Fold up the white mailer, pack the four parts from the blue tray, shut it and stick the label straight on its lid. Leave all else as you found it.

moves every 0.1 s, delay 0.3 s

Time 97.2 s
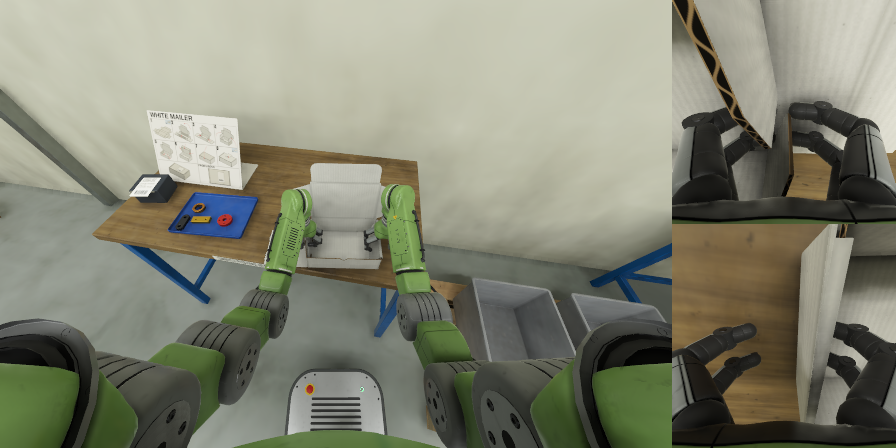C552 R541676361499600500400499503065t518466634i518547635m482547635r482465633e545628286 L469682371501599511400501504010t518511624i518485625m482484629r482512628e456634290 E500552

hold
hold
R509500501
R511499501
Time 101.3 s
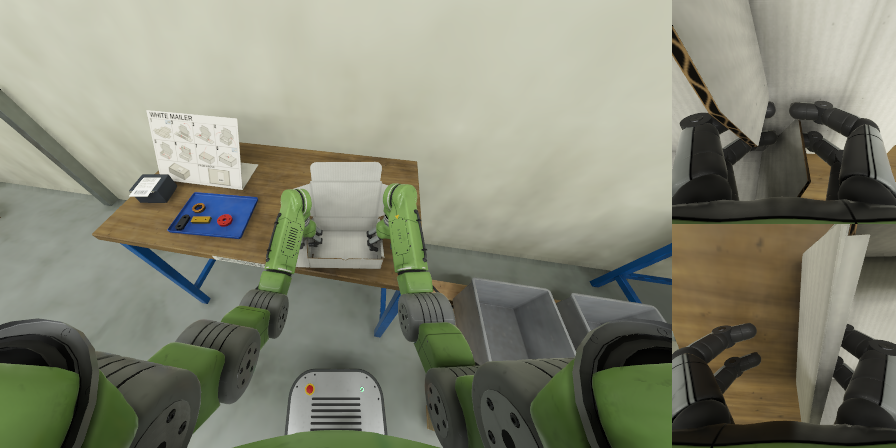C552 R542676360500600499400500503051t518465634i518532633m482532633r482465633e545626285 L469682371502599510400501504012t518512624i518484625m482486629r482511628e456634290 E500552

Ri500485497m500487498 Li500500505m500498501r500504502
Ri500486498m500488499
Ri500487499m500489500
Ri500488499m500490500 Li500500506r500504502
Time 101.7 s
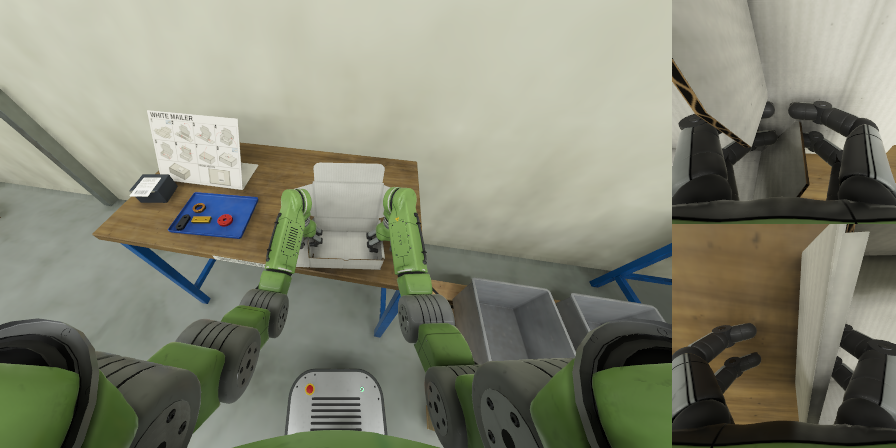C552 R543678361499600501400499503049t518465634i518531631m482530631r482465633e546627286 L470682371502599511400501504012t518511624i518483625m482486629r482512628e456634291 E500552

R507507501i500488500m500490500 Lm500498502
R502504501i500488500m500490500
R496501501i500489500m500491500
R491498501i500491500m500493500
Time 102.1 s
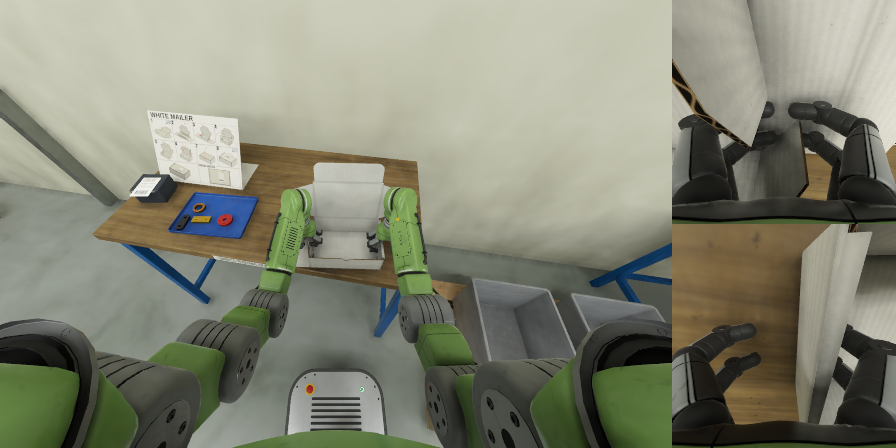C552 R543678361499600501400499503050t518465634i518531631m482531632r482465633e546628286 L469682371502599511400501504012t518511624i518483625m482485629r482513628e456634291 E500552

R488497502i500494500m500496500
R486495502i500498501m500499501 Li500499505m500499501r500502501
R488496501i500502501m500506501 Li500499505r500501501
Ri500509501m500509501
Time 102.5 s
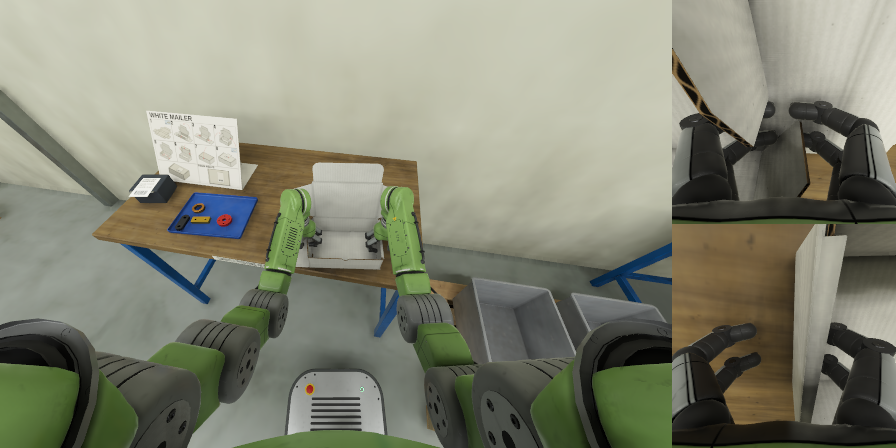C552 R539677361500600500400500503043t518466634i518525633m482525633r482465633e543627286 L468682371501599511400501504012t518512625i518484625m482486629r482514629e455634290 E500552

Ri500510500m500508500
Ri500508500m500505500 Lt500504505r500500501
hold
hold
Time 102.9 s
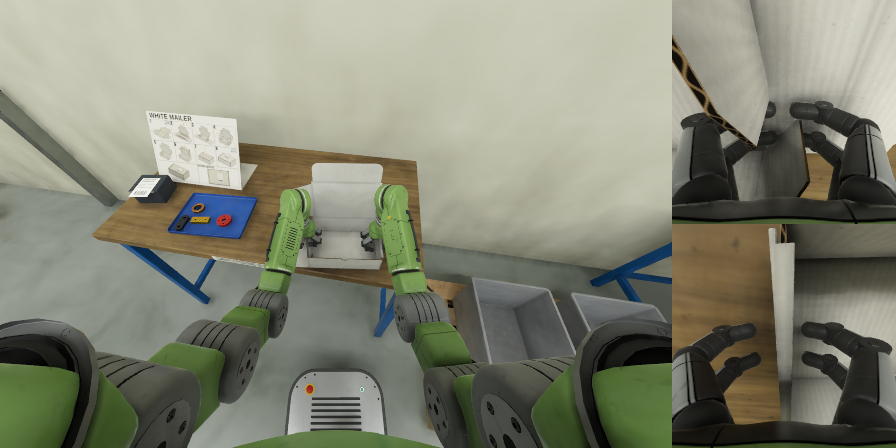C552 R536676361500600500400500503044t518465634i518526634m482529634r482465633e542627286 L468682371501599511400501504012t518512625i518485625m482486629r482515629e455634290 E500552

R498501502
R496501503
R496502503
hold
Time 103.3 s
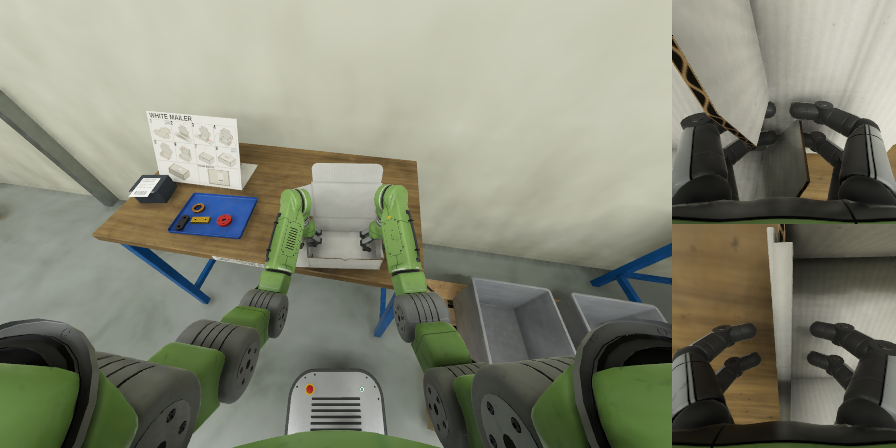C552 R536676361500600500400500503052t518466634i518534634m482534634r482465633e542627286 L468682371501599511400501504012t518512625i518484625m482485629r482514629e455634290 E500552

hold
hold
R499484501
R500467501
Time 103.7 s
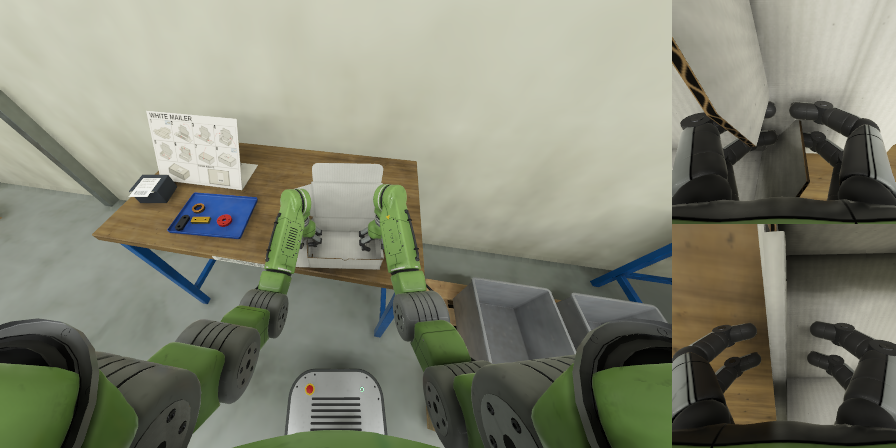C552 R535676362500600500400500503052t518466634i518534634m482534634r482465633e542626286 L468682371501599511400501504012t518512625i518484625m482485629r482514629e455634290 E500552

R504456502
R508458501
R515471501
R520487501
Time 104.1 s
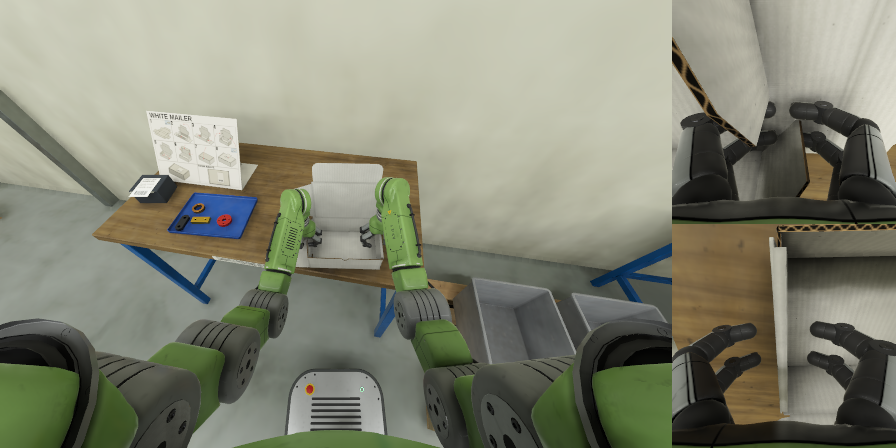C552 R536665362500600501400500503052t518466634i518534634m482534634r482465633e542622287 L468682371501599511400501504012t518512625i518484625m482485629r482514629e455634290 E500552

R516503501
R508512501
R501518501
R499519501
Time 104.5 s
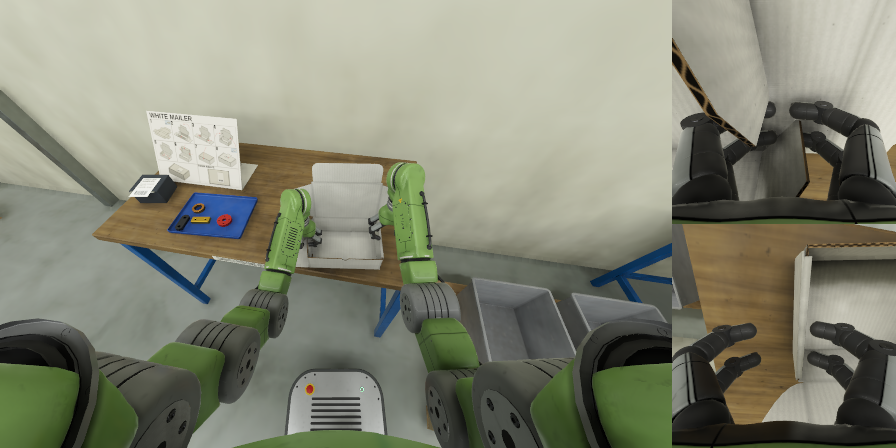C552 R543658361500600501400500503052t518466634i518534634m482534634r482465633e544618288 L468682371501599511400501504012t518512625i518484625m482485629r482514629e455634290 E500552

R498518501i500501501m500501501
R499521500
R500520500i500504504m500504504
Ri500505506m500505505 Lr500501501
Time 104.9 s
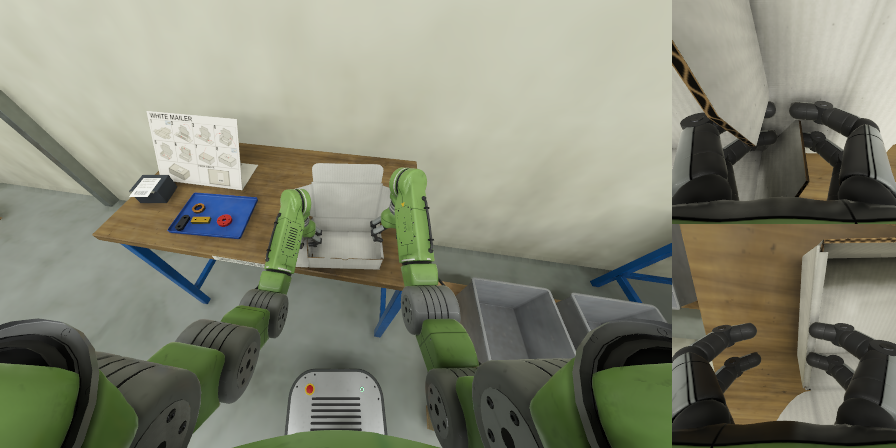C552 R544662362498600501400498503050t518466634i518532630m482531631r482465633e545621289 L469682372501599511400501504012t518512625i518484625m482485629r482514629e455634291 E500552

R502519500498500497500i500506507m500507506
Ri500507508m500508507
R501515500i500508509m500508508 Lr500502501
R501500500i500509509m500509508
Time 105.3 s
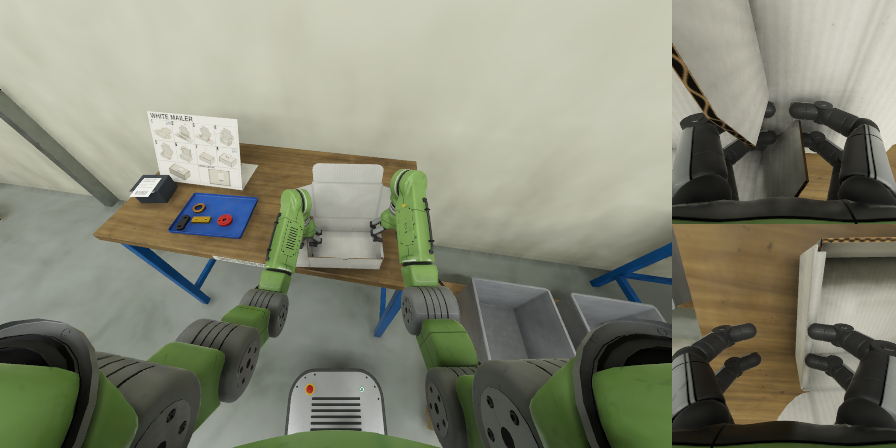C552 R543663363497600502400497502049t518465634i518531629m482531630r482465633e546622289 L469682372501599511400501504012t518512625i518484625m482485629r482514629e455634292 E500552

R498486499t500502499i500507507m500508506r500501499
R483486496i500506504
R470493493t500504497i500499498m500499498r500503497 Li500500505m500500501r500500501
R474510494t500505498i500495494m500494494r500505498 Lt500503505m500501500
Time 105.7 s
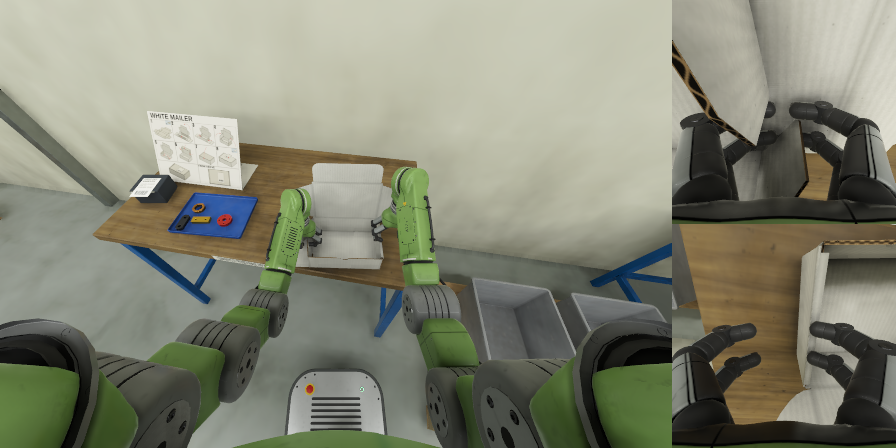C552 R544661362498600501400498503053t518465634i518535635m482535636r482465633e545620288 L468682371501599511400501504012t518512625i518484625m482485629r482514629e455634291 E500552

R488522498t500503499i500494494m500493495 L495517495
R498529502t500500499i500495496m500494496r500504499 L498505495t500506505i500498505m500497501r500503501
R499529502i500495498m500495498r500505499 L501492494500499501500t500511506i500492506m500491502r500509502
R499518500i500495499m500496499r500505500 L504478495t500514504i500488505m500487502r500513502
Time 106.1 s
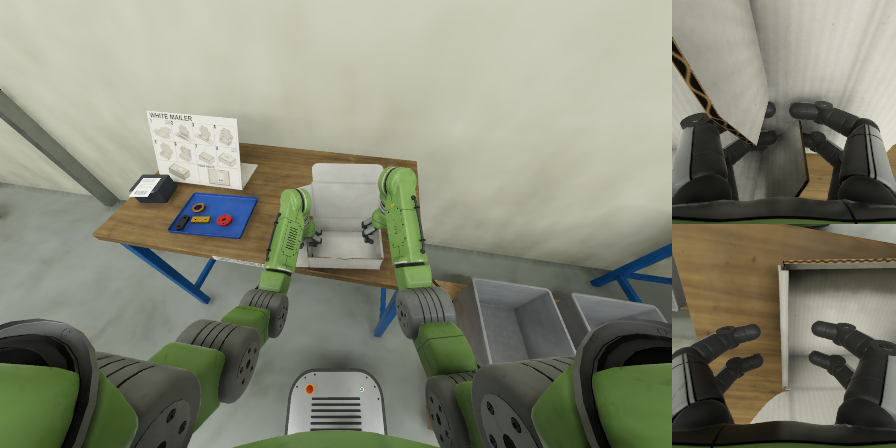C552 R536661359500600500400500503047t518471631i518534633m482534633r482469631e542620286 L469682371501599511400501504012t518512625i518484625m482486629r482514629e455634291 E500552

R499505497t500501500i500495500m500495500r500505500 L507466495t500512503i500488502r500511501
R500499496t500505500i500495500m500495500r500505500 L507462494t500506501i500494500
Rt500506500i500495500m500495500r500505500 L506463494
Ri500495500m500495500r500505500 L504463495500500499500
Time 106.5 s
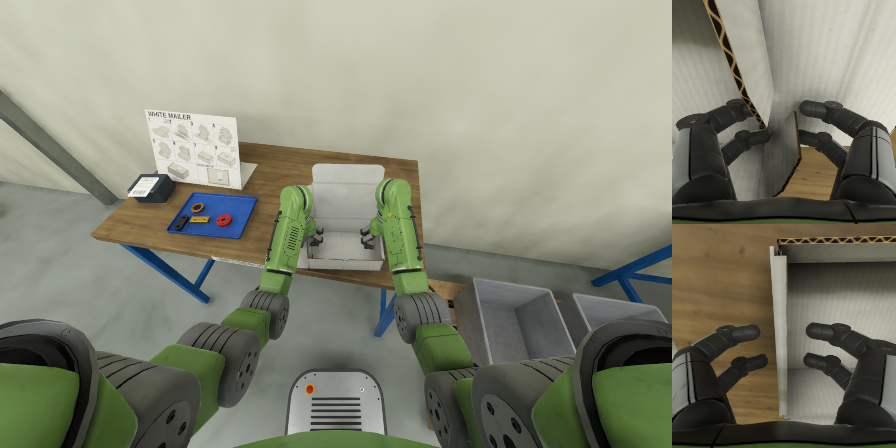C552 R536670358500600500400500503042t518470630i518529631m482529630r482475630e543625283 L470677368500600510400500502032t518524630i518476631m482476631r482524631e456634287 E500552

Rt500503500i500495500m500495500r500505500 L501464496499500498500t500505501i500494502m500494502r500506502
Rt500503500i500495500m500495500r500505500 L491469494496500494500t500509506i500489509m500488509r500511509
Rt500503500i500495500m500495500r500505500 L482474492494500489500t500514514i500488514m500487514r500512514
Rt500504500i500495500m500495500r500505500 L473480491493501485500t500514513i500490511m500490511r500510511
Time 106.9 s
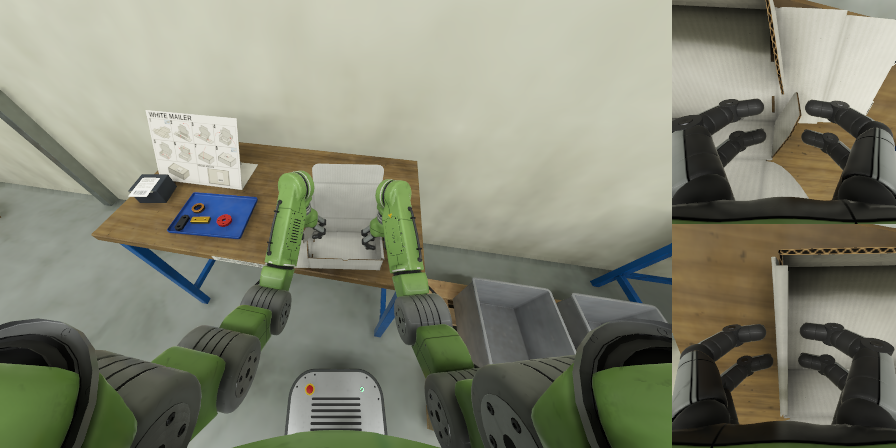C552 R536670358500600500400500503031t518476630i518523631m482523631r482481630e542626283 L472662367501599511400501503040t518528631i518472630m482473631r482528631e457631290 E500552

Rt500504500i500495500m500495500r500505500 L468486490493501484500t500509508i500490507m500491507r500509507
Rt500504500i500495500m500495500r500505500 L465495493495501485500
Rt500504500i500495500m500495500r500505500 L464501496497500487500i500496502
Rt500504500i500495500m500495500r500505500 L464506499498500490500
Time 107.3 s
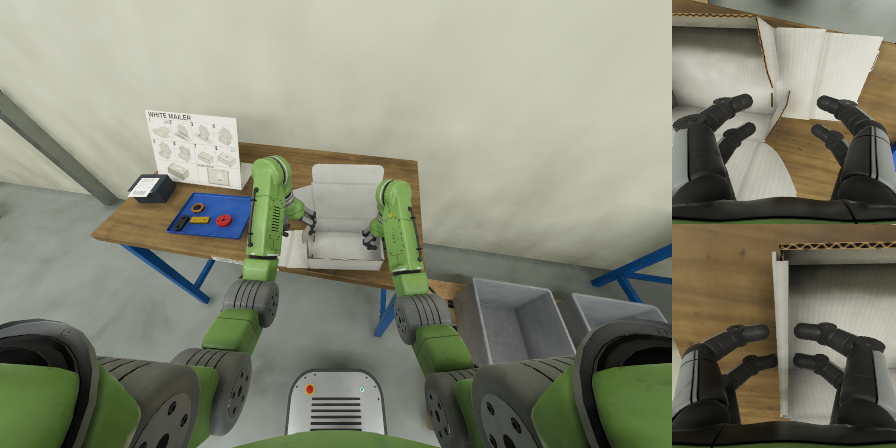C552 R536670358500600500400500503019t518481630i518516631m482516631r482487631e543626283 L463652363519598502402519503073t519545646i518456645m482456645r482544645e449621291 E500552

Rt500504500i500499500m500498500r500500499 L465508500499500491500t500501500
Rt500504500i500501499m500500499r500500499 L465509499500500491500
R501501499t500505500i500501499m500501499 L466508499500500492500t500501500
R501506498t500505500 L478505499500500495500
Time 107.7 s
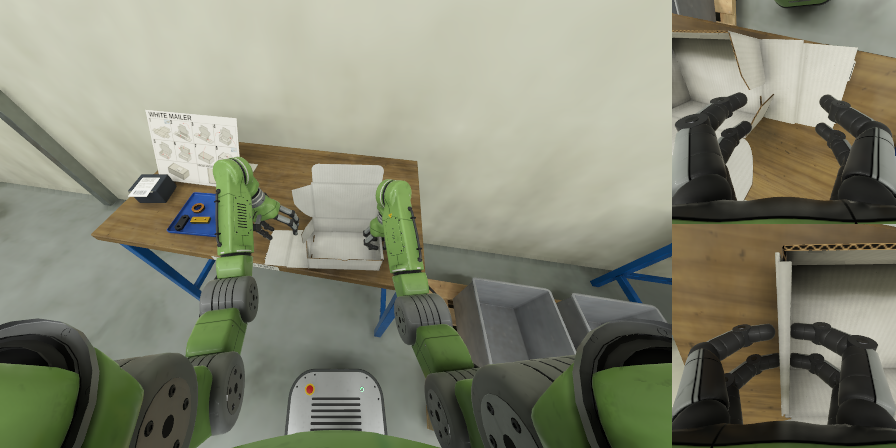C552 R536670358500600500400500503011t518485630i518513631m482512631r482489631e543626283 L451653363533594499406533502078t519546646i518452647m482453647r482547646e442619291 E500552

R500510499t500504500 L492501499
R500509499t500502498i500494497m500494497r500506497
Rt500507494i500485491m500484491r500515491
Rt500513491i500477485m500477485r500522485 Le502490497
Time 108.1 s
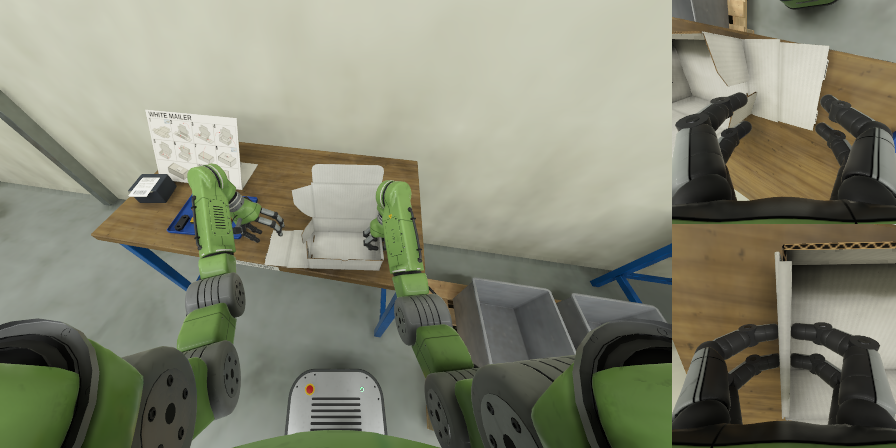C552 R536671358500600500400500503007t518490631i518514630m482513630r482489631e543626283 L440656363543590498410543502079t519547646i518452647m482453647r482547646e434620292 E500552

R501500499t500514490i500477484m500477484r500523483
Rr500523484
hold
Le502489497
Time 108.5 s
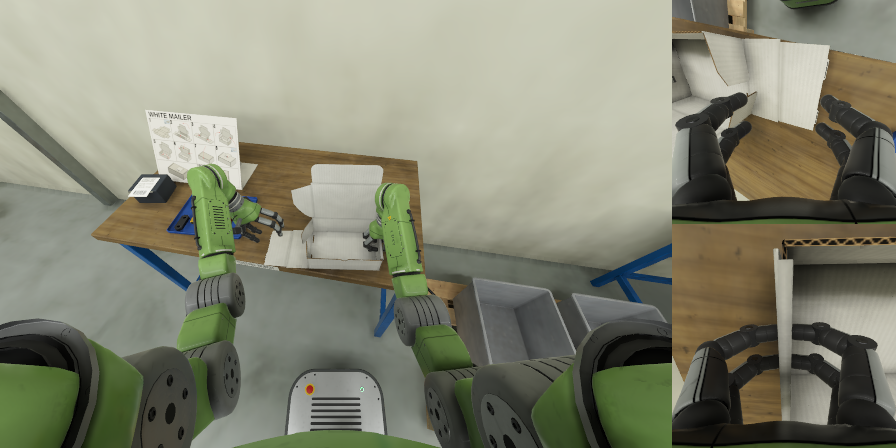C552 R536673358500600500400500503004t518491629i518512629m482511629r482491629e543627283 L440656363542591498409542502079t519547646i518452647m482453647r482547646e434620292 E500552

L502499499
Le502489497
Le502489497
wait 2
L500512499500500499500t500504500i500496500m500496500r500504500
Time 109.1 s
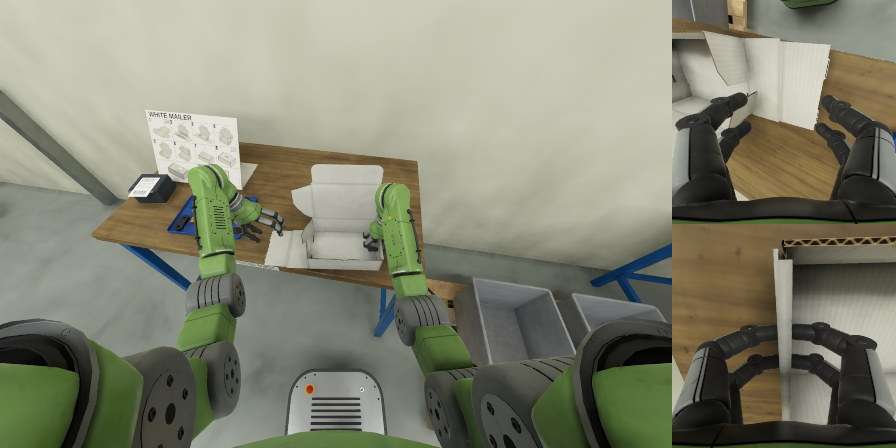C552 R536673358500600500400500503004t518491629i518512629m482512629r482491630e543627283 L440656363542591498409542502079t519547646i518452647m482453647r482547646e434620292 E500552

R502500499500500501500 L500526499e499511498
R506500499500500507500 L500533499500501498500i500497500
R511501499500500513500 L502530499501500498500
R510500498501500511500 L511522498
L521513498
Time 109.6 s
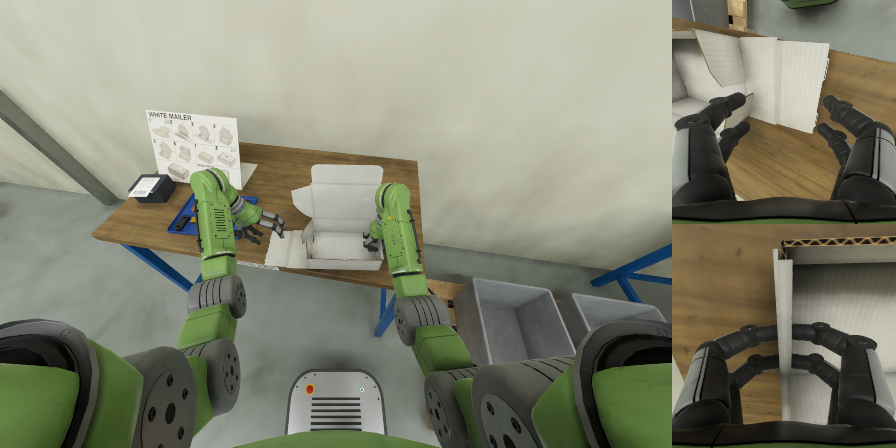C552 R536673358500600500400500503004t518491629i518512629m482512629r482491630e543627283 L440661363543590498410543502085t519550646i518450647m482450647r482550647e434622292 E500552

L529506498500500500500
L529501498
R497500499499500497500 L520499498
R494500499499500493500 L509500498500500501500
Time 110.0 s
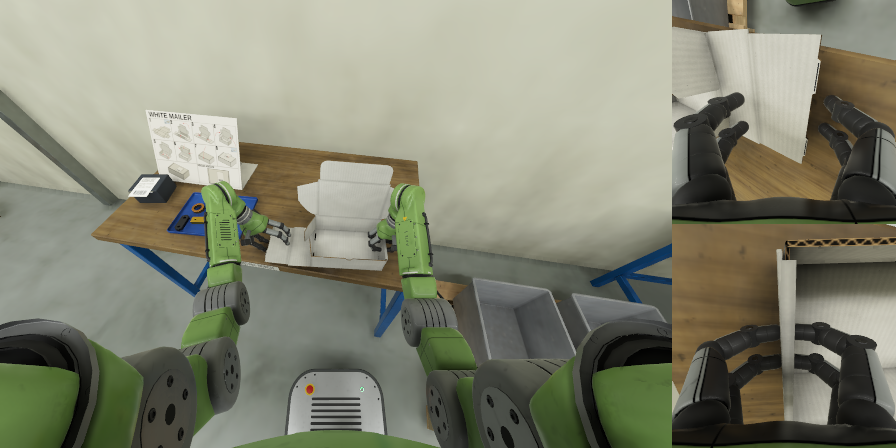C552 R539673358488599501401487503004t518491629i518512629m482512630r482491630e547628282 L444671363545589498411545502086t519551646i518449647m482449647r482551646e435627290 E500552

R492500499500500491500 L506500499501500506500
R492500499500500492500 L509500499501500513500
R495500499500500495500 L514498499501500516500
L516496498500500517500
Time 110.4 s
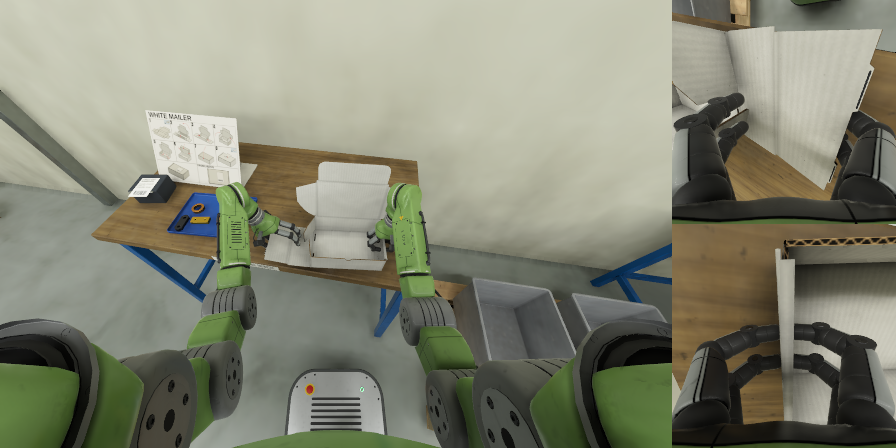C552 R538673358492600500400492503004t518491629i518512630m482512630r482491630e545627283 L452671362544590498410544502087t519552646i518449647m482449647r482551646e438629289 E500552

L516493498500500518500
L516492498500500518500t500499501
L516490498500500517500
L515489499500500515500r500498501
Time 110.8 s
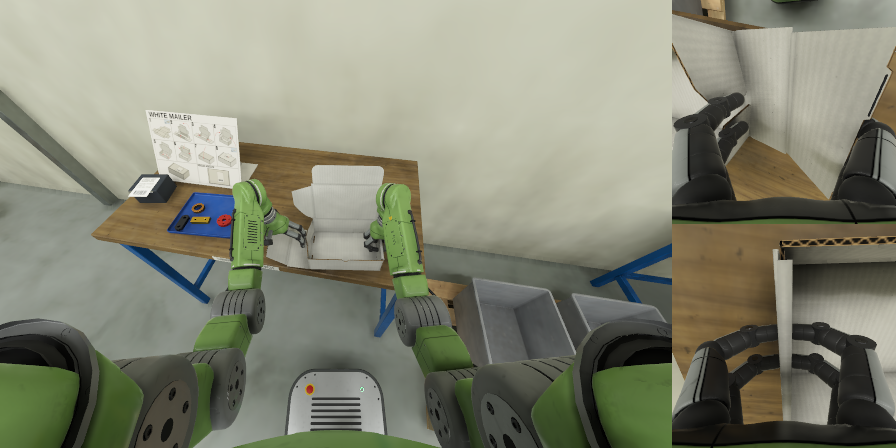C552 R537673358500600500400500503004t518491629i518512629m482512630r482491630e543627283 L457671362523597499403523503088t519552646i518449647m482449647r482553646e447628288 E500552

L510492499500500509500t500498500
hold
Rt500513491m500476483r500522483
hold
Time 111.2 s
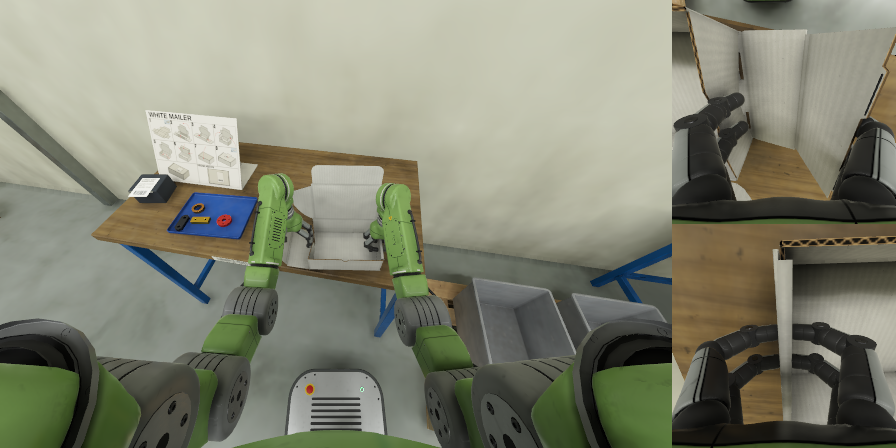C552 R536673358500600500400500503004t518491629i518512629m482512630r482491630e543627283 L461667362503600500400503503088t519552647i518449647m482449647r482552646e452626288 E500552

L500500499500500499500
L502502497500500494500
L504505496500499487500
L505507497500499483500
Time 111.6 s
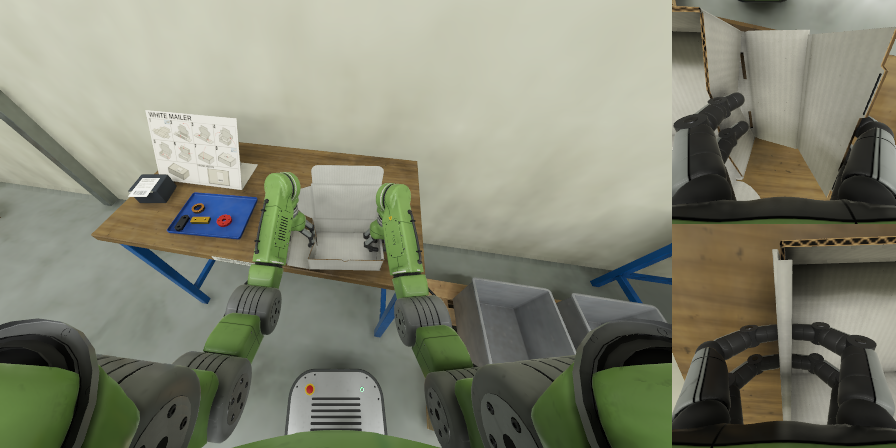C552 R536673358500600500400500503004t518491629i518511629m482511630r482491630e543627283 L462667362500600500400500503086t519551647i518449647m482449647r482552647e453626289 E500552

L505508498500500483500
L506507498500500486500t500499500
L509506499500500489500r500497500
L514502498r500495500
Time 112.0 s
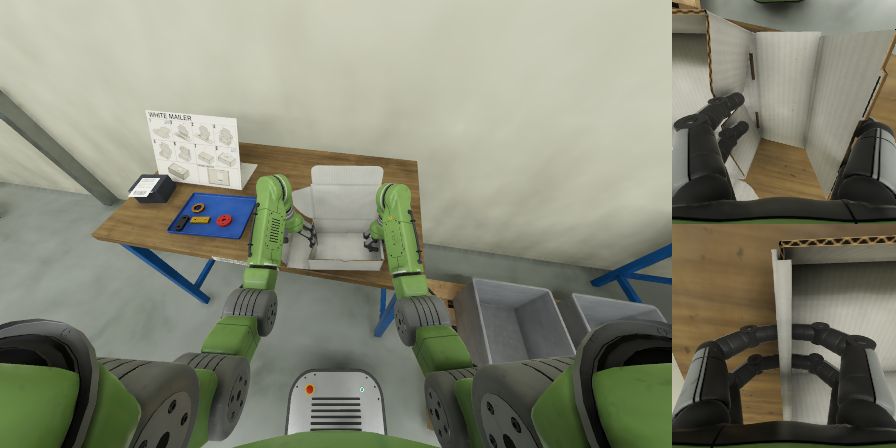C552 R536673358500600500400500503004t518491629i518511629m482512630r482491630e543627283 L463668362515599500401515502087t519552647i518449647m482449647r482552647e450628288 E500552

R499500499500500500500 L516497498500500499500t499495501
L517492498500500503500t499494501r500493501
L516488498500500504500t500493501
L514485499r500492501
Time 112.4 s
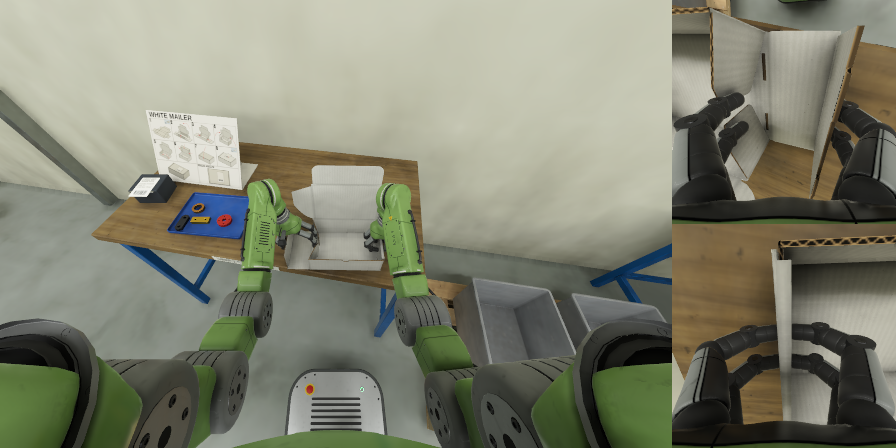C552 R537673358500600500400500503004t518491629i518511629m482511630r482491630e543627283 L467670361529596500404529502090t518555646i518449647m482449647r482555646e449630287 E500552

L513484499500500497500t500493500m500499500r500492500
L512484499500500494500
L512484498499500493500t500496500
L513486498499500493500r500498500
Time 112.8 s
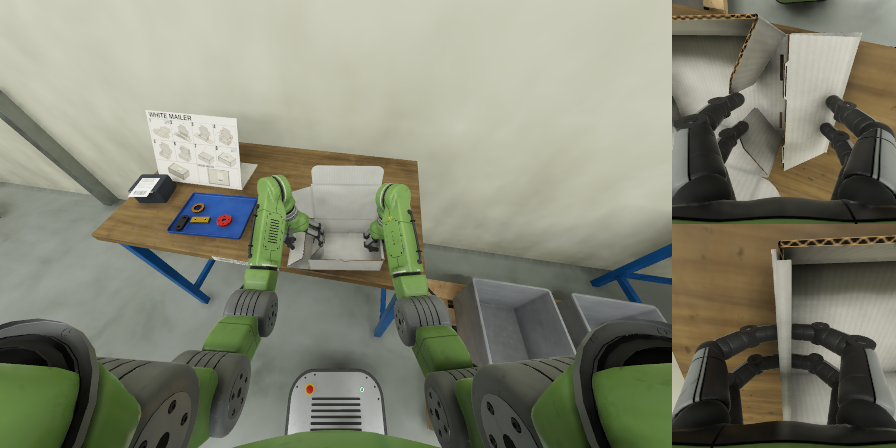C552 R536673358500600500400500503004t518491629i518511629m482511630r482491630e543627283 L472666361525597500403525502088t518552647i518449647m482449647r482552647e451628288 E500552

L515487499500500494500t501499500
L516489499500500496500t501500500r500500501
L515490499500500497500t500501500
L510494499t500502500r500501501
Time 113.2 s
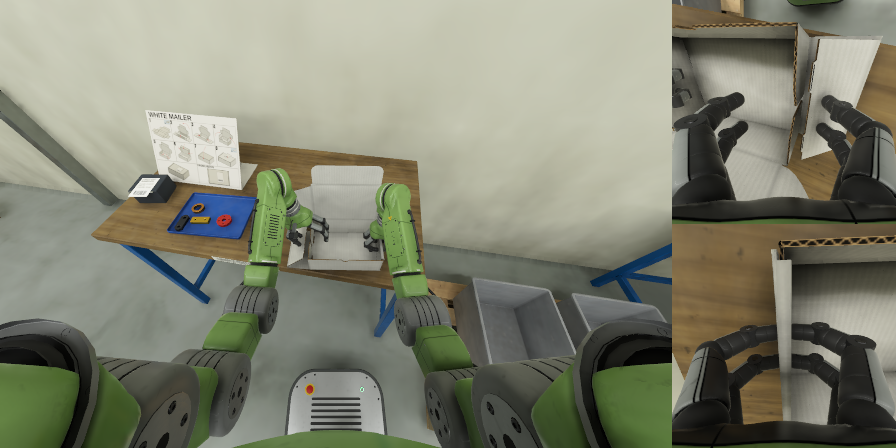C552 R536673358500600500400500503004t518491629i518511629m482511630r482491630e543627283 L477660361533594499406533502084t518548647i518449647m482448647r482548646e451627289 E500552

Lt500503500
Lr500502500
L499500499r500502499
hold
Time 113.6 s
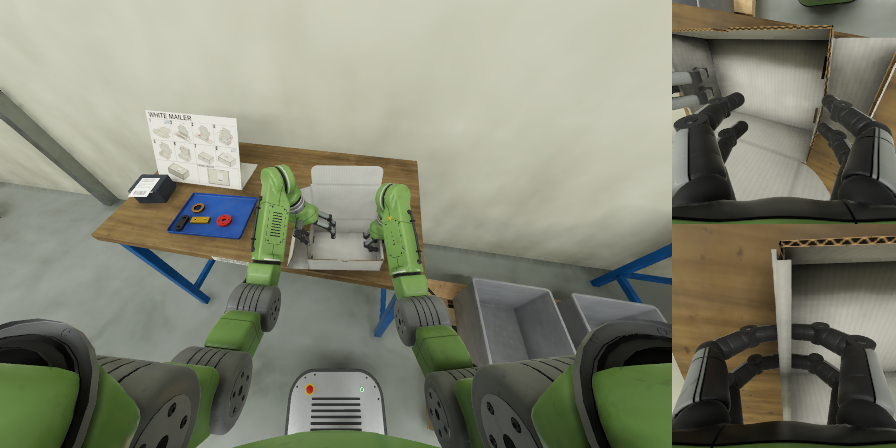C552 R536673358500600500400500503004t518491629i518511629m482511630r482491630e543627283 L483656361537593499407537502084t519549647i518449647m482448647r482549647e452626290 E500552

hold
hold
L499500499t500501500
hold
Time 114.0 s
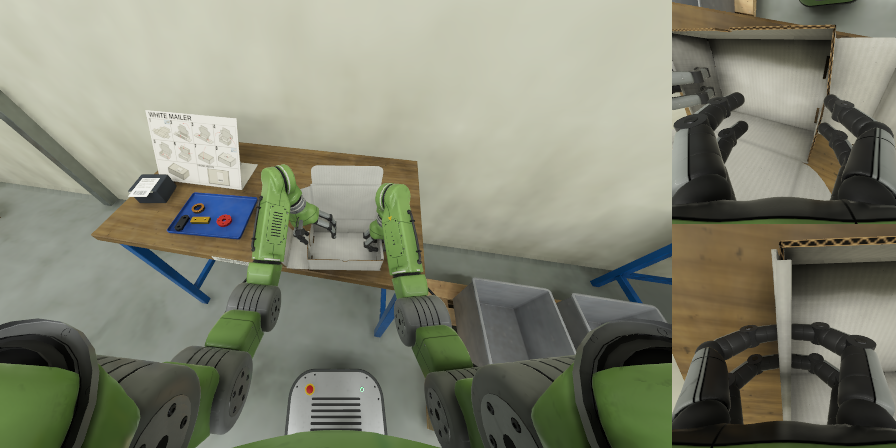C552 R536673358500600500400500503004t518491629i518511629m482511630r482491630e543627283 L483657361537593499407537502086t519551647i518449647m482448647r482551647e452626290 E500552

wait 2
L485487499500500496500t500495500i500505500m500505500r500495500
L469477499500500492500
L457476499501500490500m500505500r500495500
L454484499500500491500i500504500m500505500r500495500
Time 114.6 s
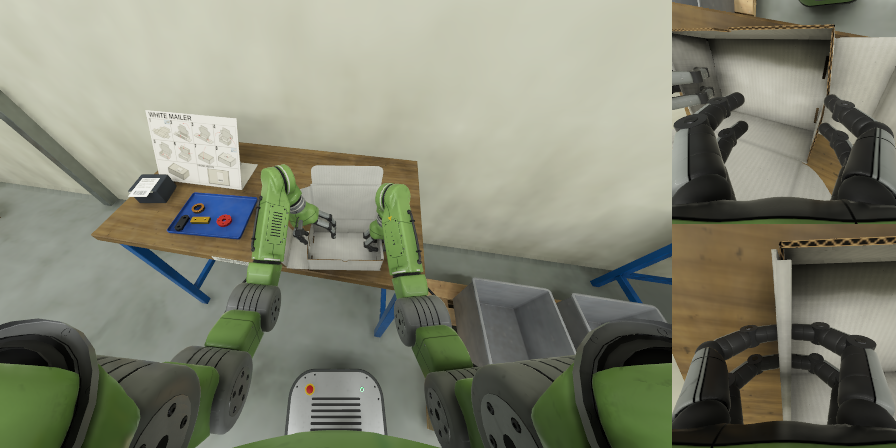C552 R536673358500600500400500503004t518491629i518511629m482511630r482491630e543627283 L483657361537593499407537502086t519551647i518449647m482448647r482552646e452626290 E500552

L453489500500500492500t500499500
L453493500499500493500t500498500
Re500501501 L454501500499500493500t500497500e477482501
L460509500500500494500t500491499i500516498m500516498r500484498
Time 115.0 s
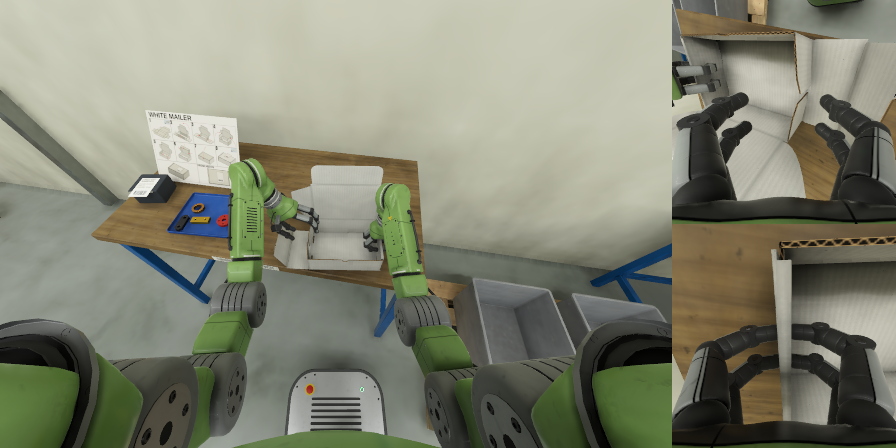C552 R536673358500600500400500503004t518491629i518511629m482511630r482491630e543627283 L468649361548588499412548502077t519546647i518454647m482454647r482546646e444623290 E500552

R502500499500500502500 L482523499t500499500i500501500m500500499r500500499
R504500499500500505500i499478484r499523482 L506534498500500499500t500501500m500497500r500503500
R506500499500500506500 L520535498
R507500499500500506500 L521529499
